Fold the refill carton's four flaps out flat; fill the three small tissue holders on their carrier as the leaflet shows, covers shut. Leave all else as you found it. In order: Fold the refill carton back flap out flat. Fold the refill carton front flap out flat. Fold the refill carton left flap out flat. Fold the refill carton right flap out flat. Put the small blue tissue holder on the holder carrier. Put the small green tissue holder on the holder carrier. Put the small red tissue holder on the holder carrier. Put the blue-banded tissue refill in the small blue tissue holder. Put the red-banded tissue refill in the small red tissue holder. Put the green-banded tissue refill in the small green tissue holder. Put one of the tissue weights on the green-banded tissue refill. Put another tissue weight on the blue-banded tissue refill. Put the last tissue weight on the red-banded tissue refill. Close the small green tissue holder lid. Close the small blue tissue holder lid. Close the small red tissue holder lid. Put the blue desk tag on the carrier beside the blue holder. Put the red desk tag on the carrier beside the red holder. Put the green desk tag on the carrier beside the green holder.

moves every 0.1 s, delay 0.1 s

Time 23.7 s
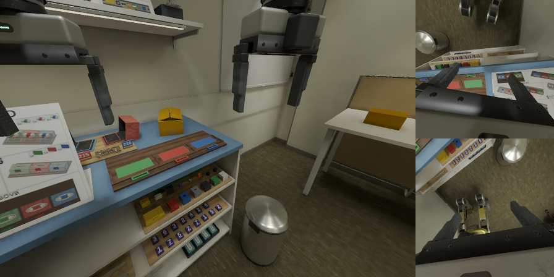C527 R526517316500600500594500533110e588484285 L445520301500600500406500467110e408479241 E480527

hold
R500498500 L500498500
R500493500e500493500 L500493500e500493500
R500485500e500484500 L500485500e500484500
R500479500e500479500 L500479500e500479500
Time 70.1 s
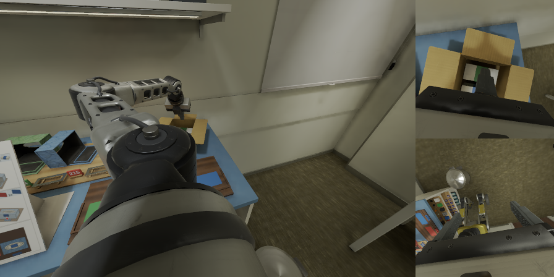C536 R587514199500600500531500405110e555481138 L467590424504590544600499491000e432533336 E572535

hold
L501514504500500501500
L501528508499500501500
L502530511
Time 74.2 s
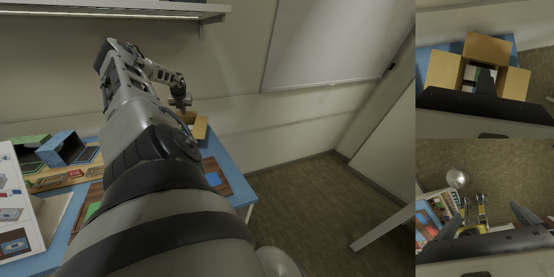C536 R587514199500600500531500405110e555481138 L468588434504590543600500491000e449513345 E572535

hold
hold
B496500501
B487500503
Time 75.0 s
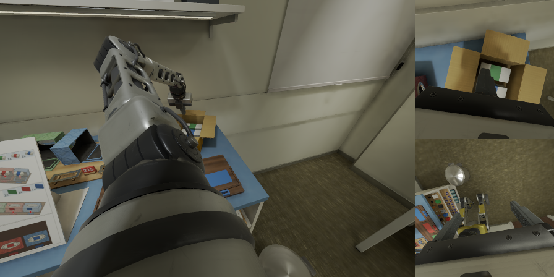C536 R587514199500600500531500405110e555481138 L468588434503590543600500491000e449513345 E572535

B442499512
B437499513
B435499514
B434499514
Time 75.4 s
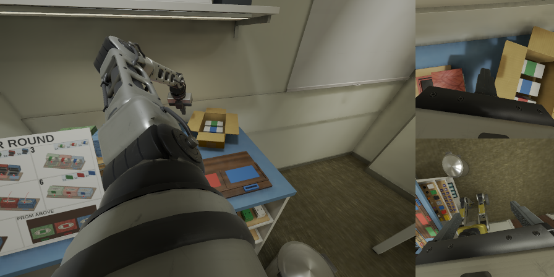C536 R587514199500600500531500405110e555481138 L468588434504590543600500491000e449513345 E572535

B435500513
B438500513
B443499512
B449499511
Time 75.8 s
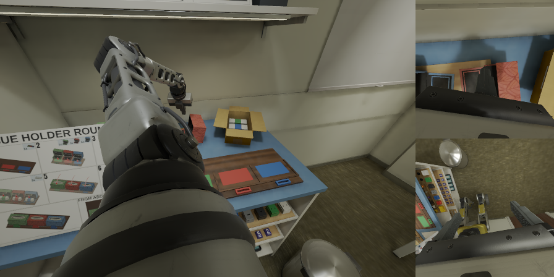C536 R587514199500600500531500405110e555481138 L468588434504590543600500491000e450513345 E572535

B457499509
B466500507
B476500505
B487500503
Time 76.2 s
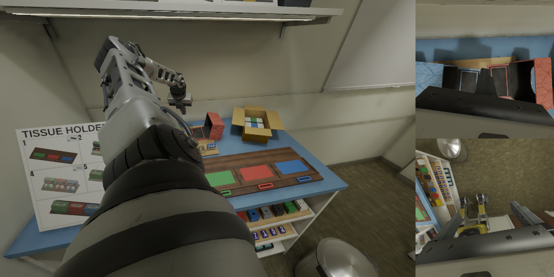C536 R587514199500600500531500405110e555481138 L468588434504590543600500491000e450513345 E572535

hold
hold
hold
hold
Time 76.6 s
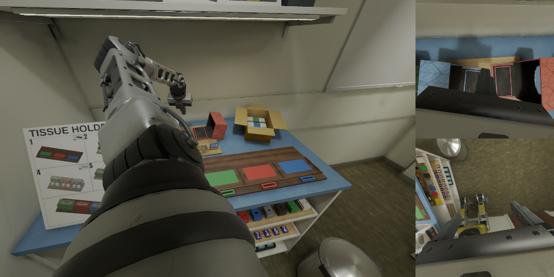C536 R587514199500600500531500405110e555481138 L468588434504590543600500491000e449513345 E572535

hold
hold
L483499489496498500500
L465498479492496501540
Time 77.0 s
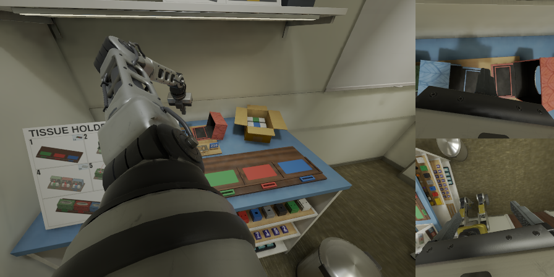C536 R587514199500600500531500405110e555481138 L465588433503591541600500492000e448512344 E572535

L458496474491495501540
L459497474491495501540
L460498475491495500540
L463498477491495500532
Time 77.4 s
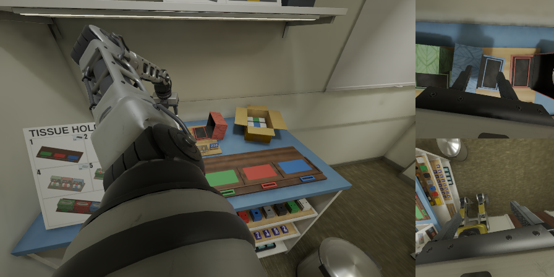C536 R587514199500600500531500405110e555481138 L447586422499596529600501500081e442508338 E572535

L476498485
hold
hold
hold
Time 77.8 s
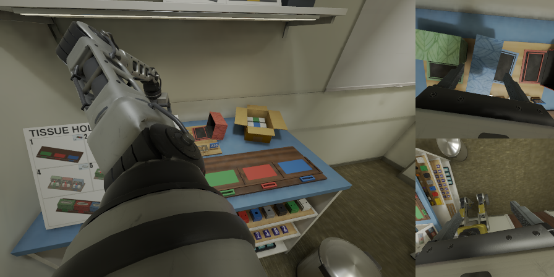C536 R587514199500600500531500405110e555481138 L441586418499597525600501502088e440507337 E572535

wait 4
L500500501
hold
hold
hold
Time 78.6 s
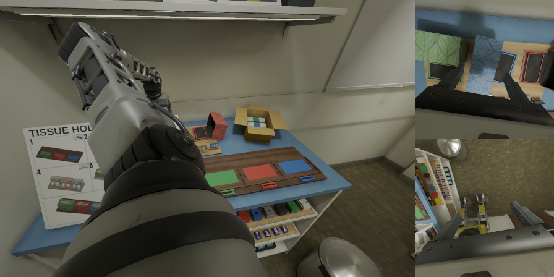C536 R587514199500600500531500405110e555481138 L441586418498597524600501503088e440508337 E572535

L499511500
L498523500499500499500
L499528500
L500525501
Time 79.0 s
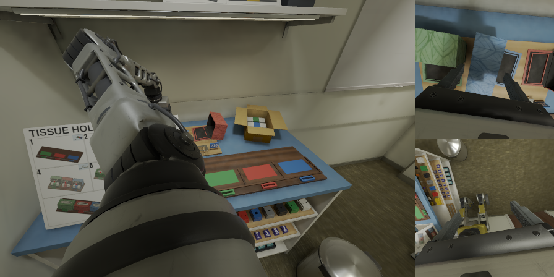C536 R587514199500600500531500405110e555481138 L440594418499597524600500502088e441512339 E572535

L500514500
hold
hold
L500500500500500500470
hold
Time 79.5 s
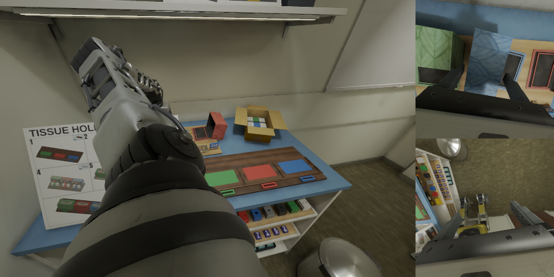C536 R587514199500600500531500405110e555481138 L440597418499597524600500502088e441513340 E572535

hold
hold
hold
hold
L500485500500500500490
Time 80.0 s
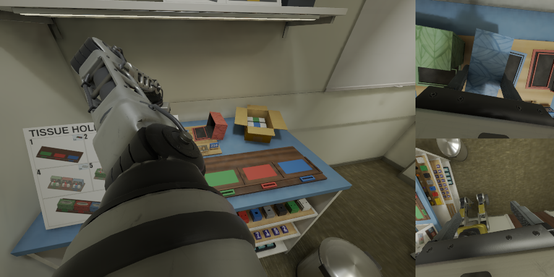C536 R587514199500600500531500405110e555481138 L441597418499597524600500503066e441513340 E572535

L500470500e495489492
L499463500
L502464498
L515470489500504500500
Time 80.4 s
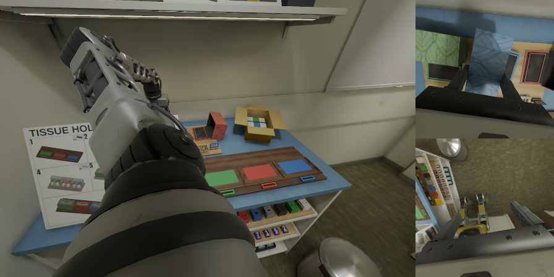C536 R587514199500600500531500405110e555481138 L441584418499597523600500502066e440508336 E572535

L529477480500509500500
L536480475500511500500
L537481474500511499500
L538483475500511499500
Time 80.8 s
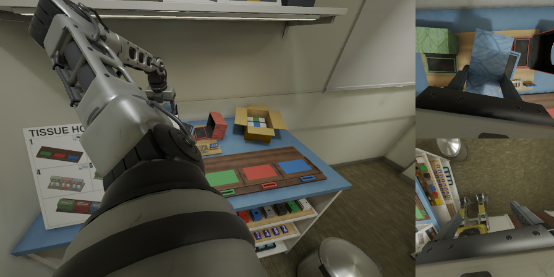C536 R587514199500600500531500405110e555481138 L455574408502597524599501488066e439497329 E572535

L539484476500511499500
L541487476500511500500
L542490477500512500500
L543494478500513499500
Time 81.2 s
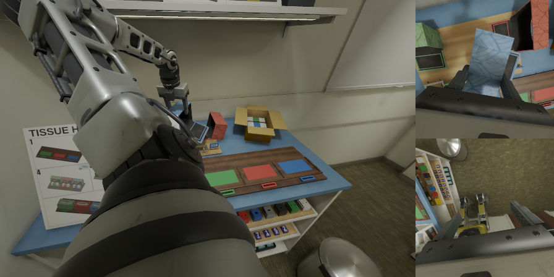C536 R587514199500600500531500405110e555481138 L472569397506597523596501471066e441489324 E572535

L544496479500513499500
L544498480499512499500e505498504
L544499481499512499500e506500507
L545500482500513499500e510500509
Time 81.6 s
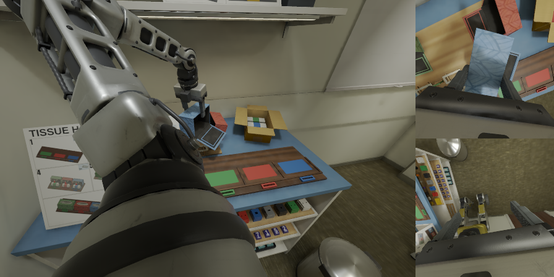C536 R587514199500600500531500405110e555481138 L492568388511597521588500453066e443488325 E572535

L546499484500513500500e513501512
L547499486500513500500
L547500489500513499500
L547500491500512499500
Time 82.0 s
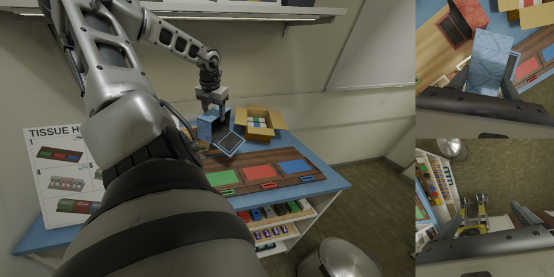C536 R587514199500600500531500405110e555481138 L512568382514597519577501437066e450489331 E572535

L548499493500512499500
L548499496500513499500
L548499498500513499500
L548499500500512499500
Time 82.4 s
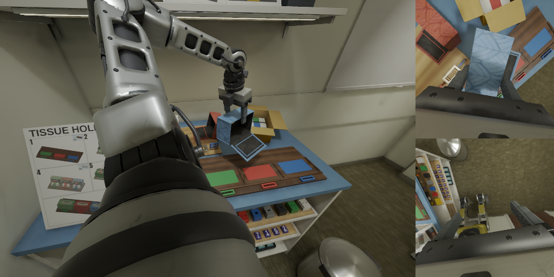C536 R587514199500600500531500405110e555481138 L533568380518597515564501423066e461494341 E572535

L548499501500512499500
L548499501500512499500e538510515
L548499501500512499500e542504509
L549498501500513499500
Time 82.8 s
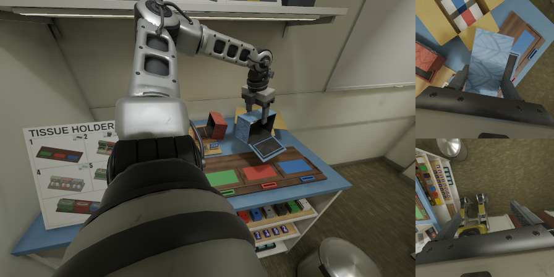C536 R587514199500600500531500405110e555481138 L554568380520597511549500413066e478498347 E572535

L549498500500513499500
L549499500500512499500
L548502501501512499500
L544513501501512499500
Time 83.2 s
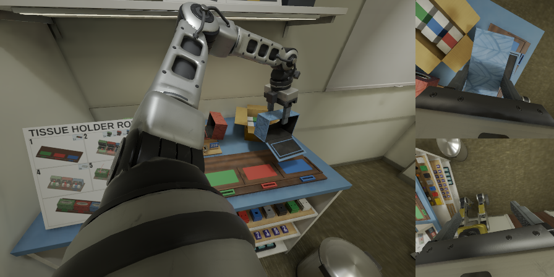C536 R587514199500600500531500405110e555481138 L574569381522597507532500405066e498500347 E572535

L539524502500510499500
L532533503500508499500
L525535503501506499500
L514522502
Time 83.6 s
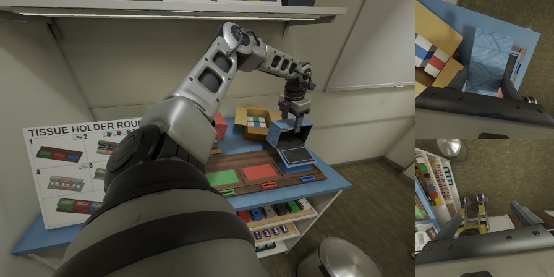C536 R587514199500600500531500405110e555481138 L588583382523597504520500402066e514510346 E572535

L505506501
hold
hold
hold
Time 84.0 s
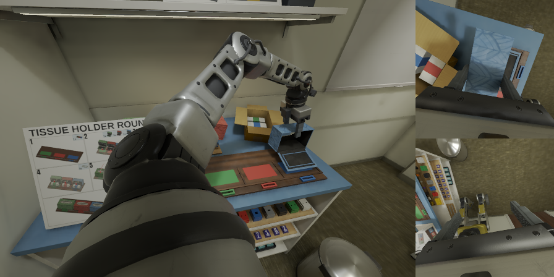C536 R587514199500600500531500405110e555481138 L590584382523597505519500402066e516511346 E572535

hold
L500498499
hold
hold
L500499500
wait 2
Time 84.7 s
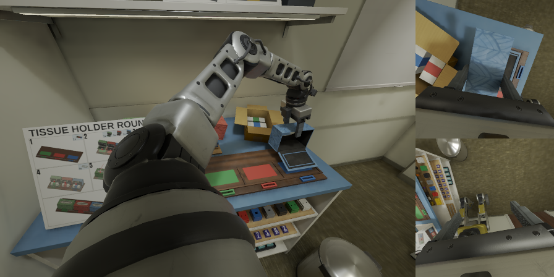C536 R587514199500600500531500405110e555481138 L590584382523597505519500402066e516511346 E572535

L499509500499501500500
L499519500
L499523501
L499521500
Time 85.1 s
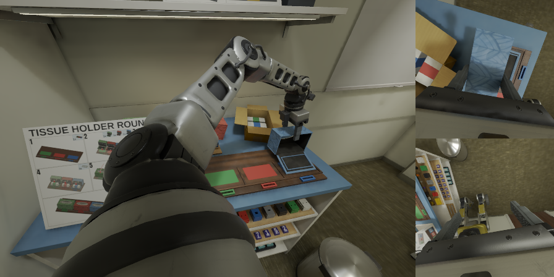C536 R587514199500600500531500405110e555481138 L589591382523597504519499402066e517514346 E572535

L499516500e505504499
L500511500500500500521e507499496
L501505500
hold
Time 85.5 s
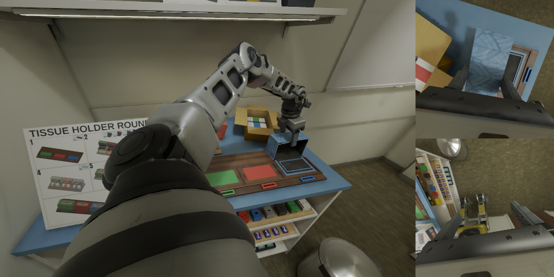C536 R587514199500600500531500405110e555481138 L589596382524597504519499402087e519516346 E572535

hold
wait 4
L499501500
hold
hold
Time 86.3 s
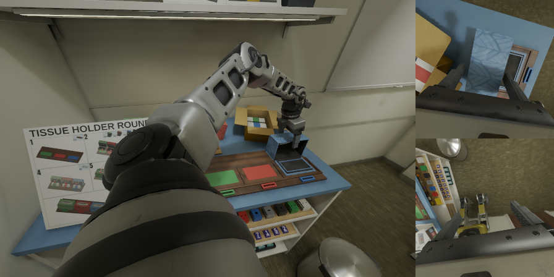C536 R587514199500600500531500405110e555481138 L589597382523597504519499402087e519516346 E572535

hold
L500480500
L496462501501499500500
L478470504501494498500
L457490507501489497500
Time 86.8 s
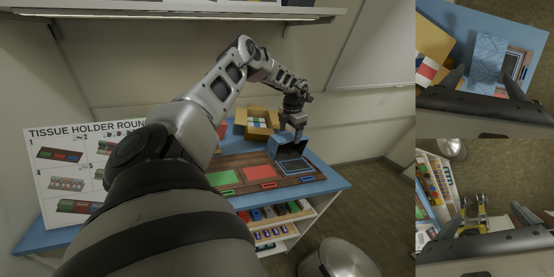C536 R587514199500600500531500405110e555481138 L588587383524597505520500402087e513508346 E572535

L448500509501487496500
L447500509502486495500
L448500509502486496500
L448500508502487497497
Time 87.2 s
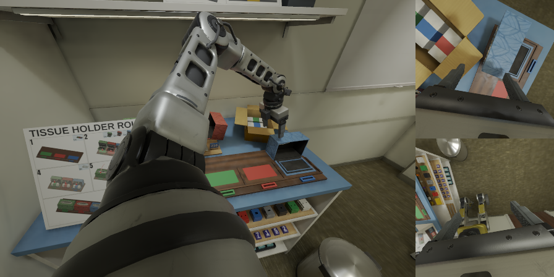C536 R587514199500600500531500405110e555481138 L565586386529595513540500408087e490501349 E572535

L447501509503487497500
L447500509504486497490e468480487
L446499510504486498500e475478483
L446498511504486498493e479479482
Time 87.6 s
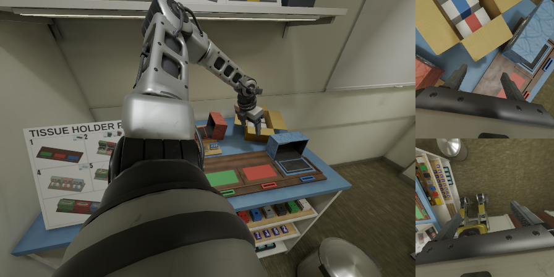C536 R587514199500600500531500405110e555481138 L542586390530592523557502418077e474493344 E572535

L446499511504486498500
L446499511504486498494
L446500510504486498500
L446500509504486498493
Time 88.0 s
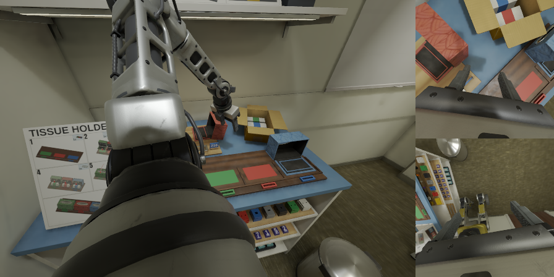C536 R587514199500600500531500405110e555481138 L519585395528589535573503432064e467486337 E572535

L445499509504486497500
L445499510504487497494
L446499510504487498500
L446500509504486498493
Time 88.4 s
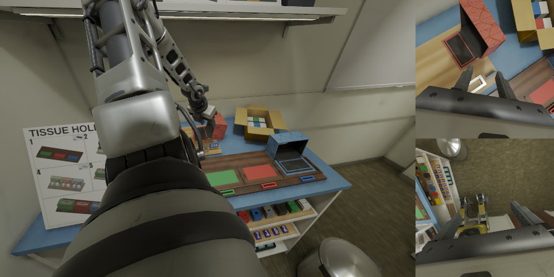C536 R587514199500600500531500405110e555481138 L495585399524586545586503449051e459484331 E572535

L446499509504486498500
L446499509504486497494
L445500510504486497500
L445502510504486498493
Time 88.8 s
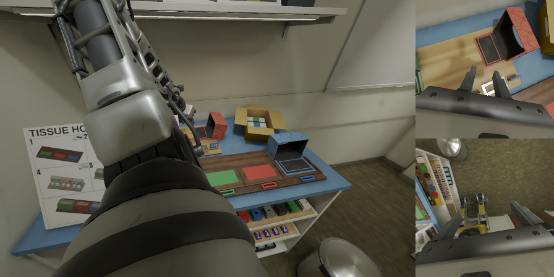C536 R587514199500600500531500405110e555481138 L471585403517582555595501468038e449486327 E572535

L445504509504486499500
L446506508504487499500
L446509509504487499500
L446511509504486500500
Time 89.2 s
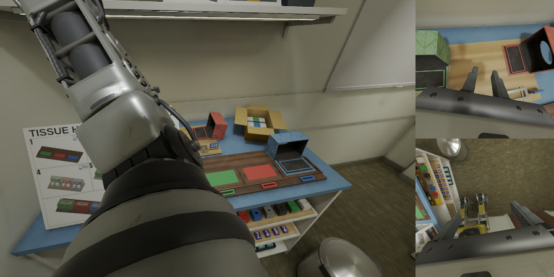C536 R587514199500600500531500405110e555481138 L447587407508578562599500488031e440491325 E572535

L447512508505486500500
L451512507505488500497
L469508505503492501500
L489502502
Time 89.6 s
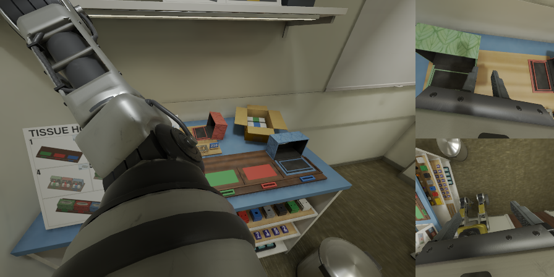C536 R587514199500600500531500405110e555481138 L426592410496574568600499507028e436498327 E572535

hold
hold
hold
hold
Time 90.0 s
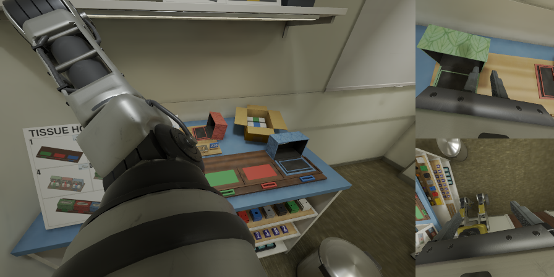C536 R587514199500600500531500405110e555481138 L425592411494573568600500508028e437497327 E572535

hold
L499509508
L498517516499500499500
L498521520
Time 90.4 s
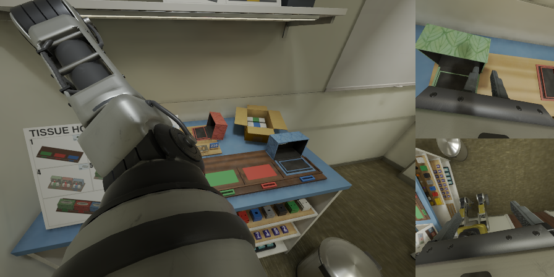C536 R587514199500600500531500405110e555481138 L425596414495574567600500508028e435502329 E572535

L497520519
L499519518
L499518517
L499511510
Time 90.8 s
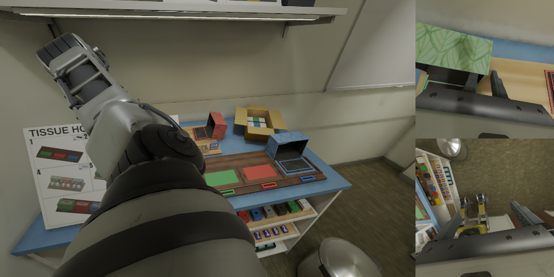C536 R587514199500600500531500405110e555481138 L424605422495574567600499508028e433514333 E572535

L499504503
hold
L500500500500500500473
hold
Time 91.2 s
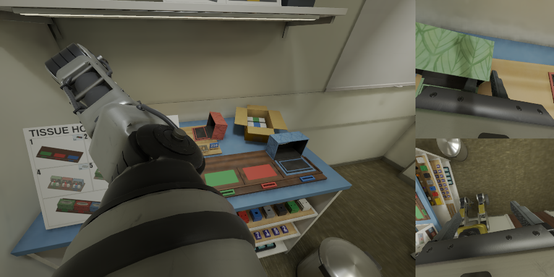C536 R587514199500600500531500405110e555481138 L424606423495574567600499508026e433516334 E572535

hold
hold
hold
hold
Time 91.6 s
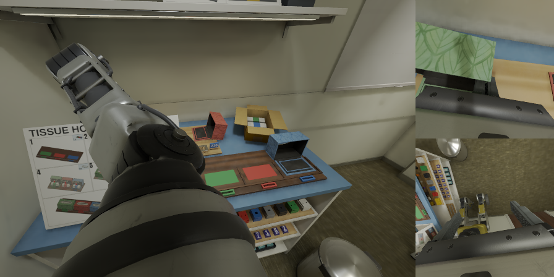C536 R587514199500600500531500405110e555481138 L424606423495574567600500508003e434515334 E572535

L501484500
L501469500
L499461500
L500461500
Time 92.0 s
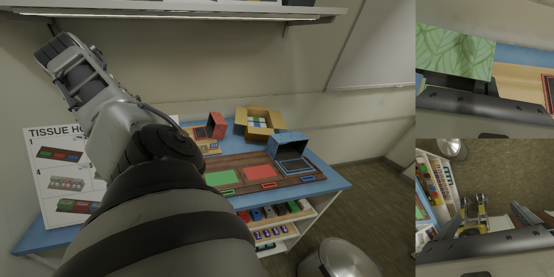C536 R587514199500600500531500405110e555481138 L424595423495574567600499508003e433509330 E572535

L499460500e495482484
L499458500e494484483
L499457500e496484484
L500460500e498486486
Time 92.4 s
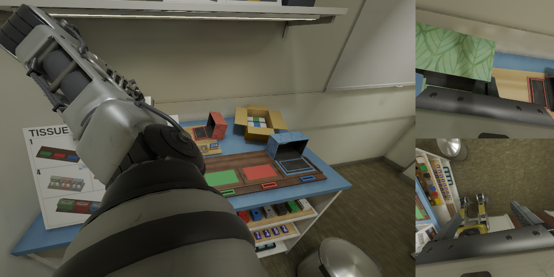C536 R587514199500600500531500405110e555481138 L424577423495574567600499508003e431501323 E572535

L501476500
L500491500
hold
hold
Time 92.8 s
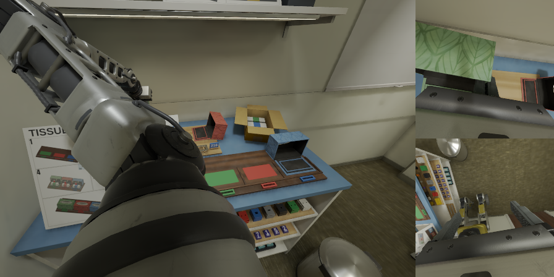C536 R587514199500600500531500405110e555481138 L424571423495574567600499508003e430499321 E572535

L500500500
Le496504498
L500500500500500501500e490510495
Le488513493
